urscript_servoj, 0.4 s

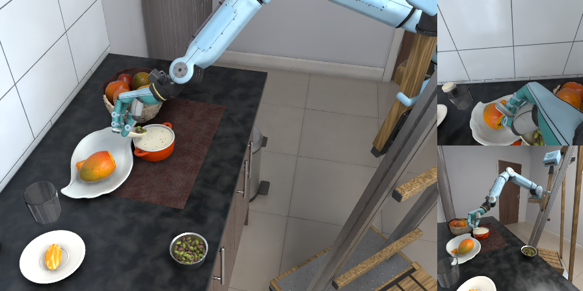R joints -42 65 31 79 24 -18 0, 565 707 140, -26 61 -75, 88 46 8, 9, tips 15 31 125, 21 56 126, 5 55 126, -13 55 121, -27 51 109. Torso joints 785. Camera -404 992 953, 63 -39 -67, -53 -85 -1
servoj([-0.7318, 1.1412, 0.5475, 1.3749, 0.4105, -0.3109, 0.0068])
rq_move(230)
set_thumb([0.015, 0.031, 0.125])
set_index([0.021, 0.056, 0.126])
set_middle([0.005, 0.055, 0.126])
set_ring([-0.013, 0.055, 0.121])
set_little([-0.027, 0.051, 0.109])
set_torso([0.785])

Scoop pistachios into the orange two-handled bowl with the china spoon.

servoj([-0.6152, 1.1994, 0.7046, 1.4070, 0.3103, -0.3762, 0.0798])
rq_move(255)
set_thumb([0.015, 0.045, 0.121])
set_index([0.020, 0.048, 0.123])
set_middle([0.005, 0.054, 0.125])
set_ring([-0.012, 0.052, 0.120])
